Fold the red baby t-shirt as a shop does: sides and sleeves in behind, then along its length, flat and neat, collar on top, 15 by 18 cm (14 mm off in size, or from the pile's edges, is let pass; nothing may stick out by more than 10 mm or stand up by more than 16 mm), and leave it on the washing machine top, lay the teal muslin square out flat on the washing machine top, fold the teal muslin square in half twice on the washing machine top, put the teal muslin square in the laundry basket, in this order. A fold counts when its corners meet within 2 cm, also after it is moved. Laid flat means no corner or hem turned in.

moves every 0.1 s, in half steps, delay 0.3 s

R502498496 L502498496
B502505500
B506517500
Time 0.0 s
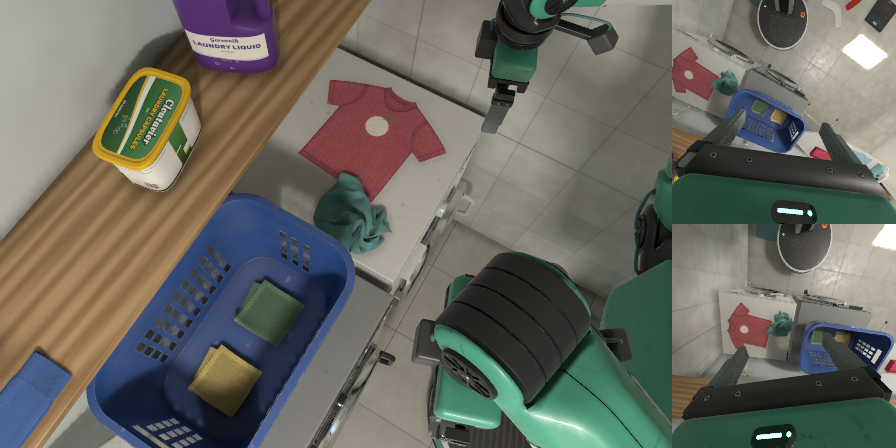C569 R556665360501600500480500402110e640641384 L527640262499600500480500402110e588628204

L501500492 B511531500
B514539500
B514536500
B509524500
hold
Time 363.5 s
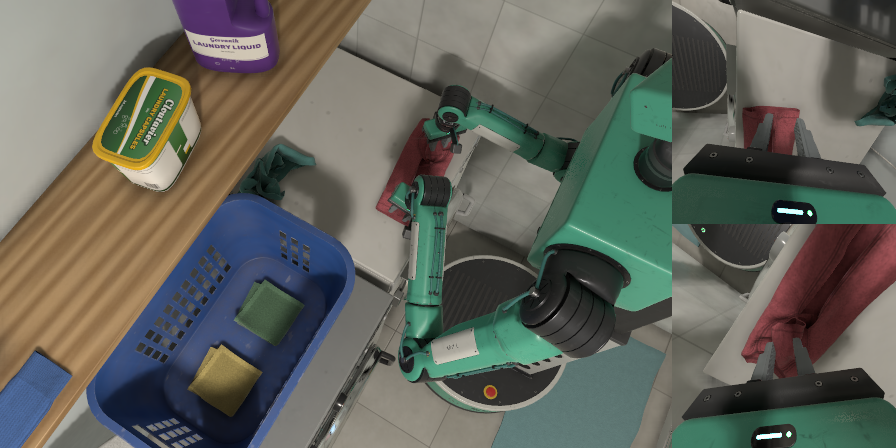C569 R567836436495600503404496473027e654814408 L538826380476596514418472549033e547804284

R494490501501512506500
R496492500502510504500
R498494500
hold
hold
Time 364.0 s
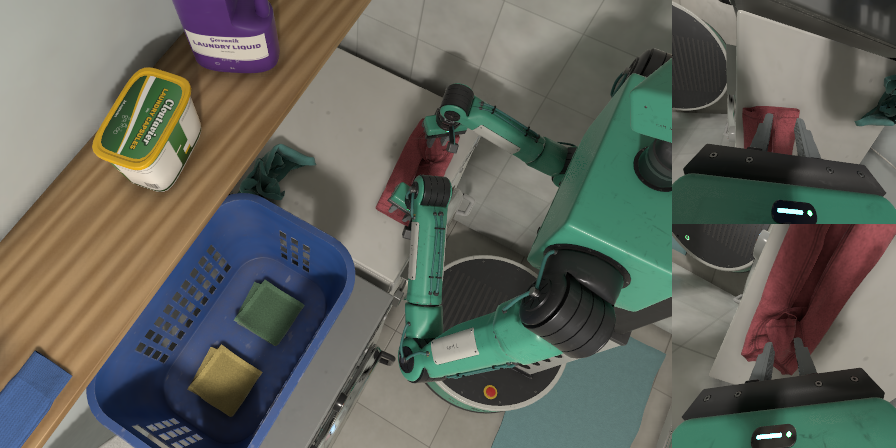C569 R566834437491599505402492483030e652814405 L538826380476596514418472549033e547804284

hold
R496504496498504498508
R493510491497508494520
R489514489495512492500
R489518489493514491503
R493524491493514491500e478498496
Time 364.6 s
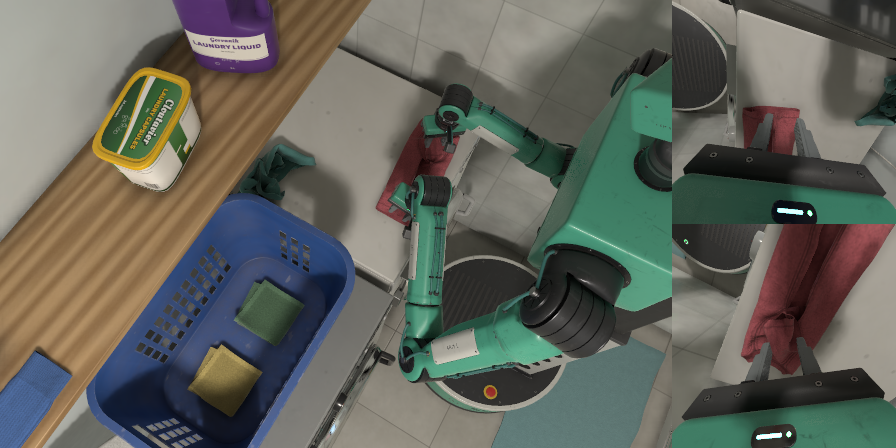C569 R565835436493600504401494486050e650815404 L538826380476596514418472549033e547804284

R495526494495512492500
R496528496
R500528498498504498500
R502528498
R502526498
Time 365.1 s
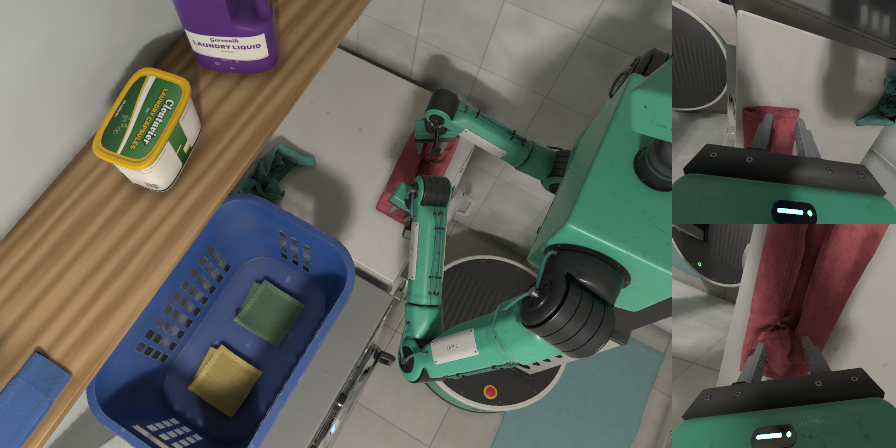C569 R562841434501600500400501497053e645814402 L538826380476596514418472549033e547804284

R502522498
R502516500
R502508500
hold
hold
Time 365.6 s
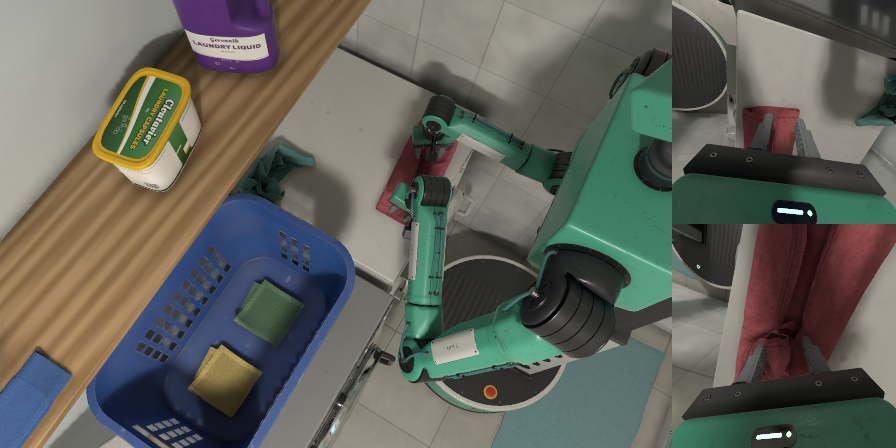C569 R562848434501600499400501498053e646814401 L538826380476596514418472549033e547804284

hold
R502500498
R502502498
hold
R500502500
R500502500
R502502498
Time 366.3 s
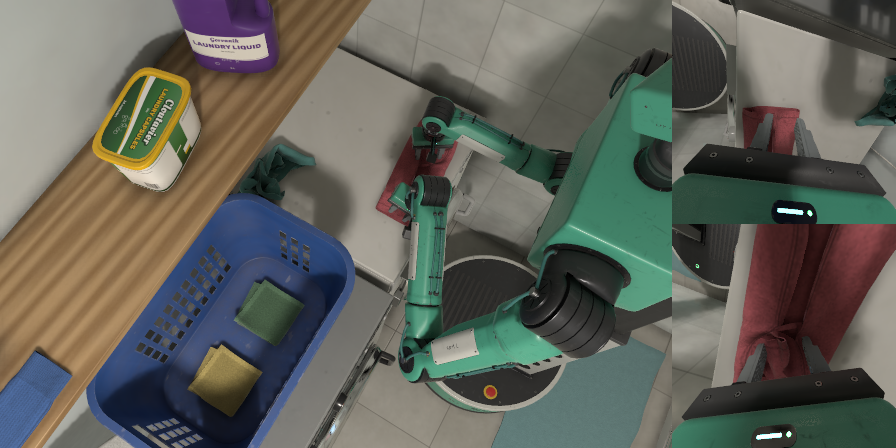C569 R562849434501600499400501498053e646814401 L538826380476596514418472549033e547804284

R502502498
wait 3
R502502500
hold
hold
R502502498
hold
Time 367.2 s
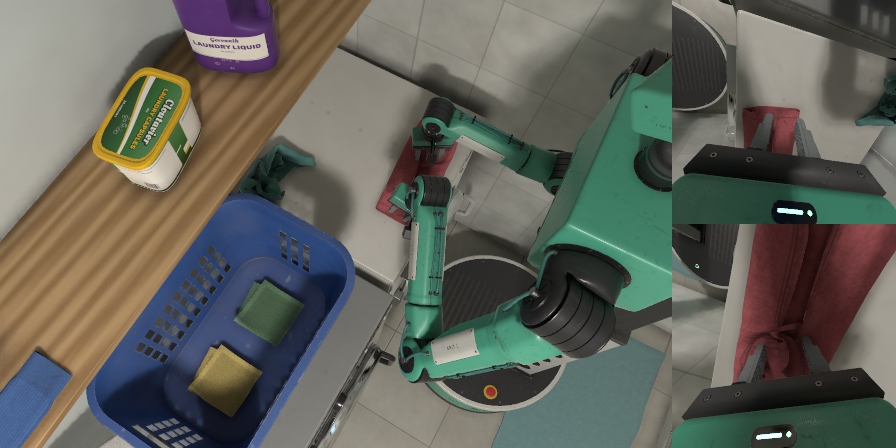C569 R562849434501600499400501498053e646814401 L538826380476596514418472549033e547804284

hold
R500502500500500500504
hold
R498502498500500500504
R498502498
R498502500500500500504
R498502500
R498502500500500500504
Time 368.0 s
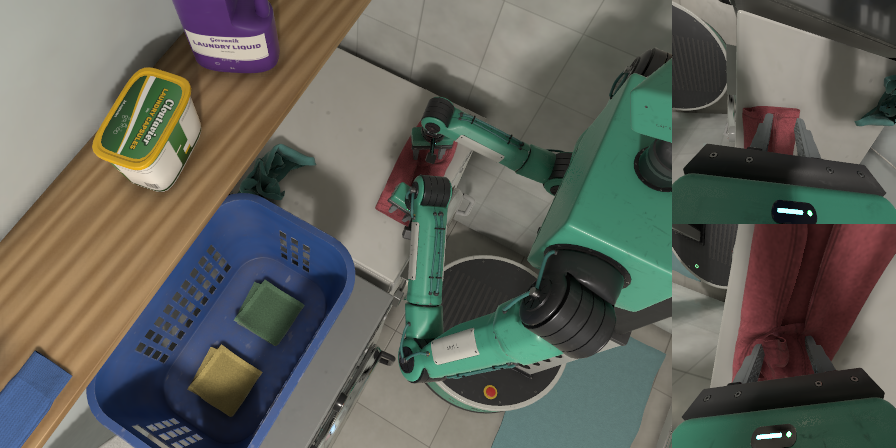C569 R562849434501600499400501498061e646814401 L538826380476596514418472549033e547804284

R496502498
R498502498500500500504
R498502500
R498502500
hold
